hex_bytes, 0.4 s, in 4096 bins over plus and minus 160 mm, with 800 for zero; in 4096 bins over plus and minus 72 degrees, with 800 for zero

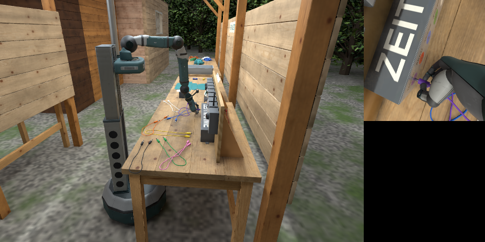R 147 632 1715, 57 54 62, -6 78 -62, 2, tips 16 35 106, 18 58 108, 6 45 63. Base. Camera 1509, 0 39 92, 100 -1 0

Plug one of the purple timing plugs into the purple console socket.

84B7F08127FB80B7FEFFF80381C7EC8067E87E9800800800800800800
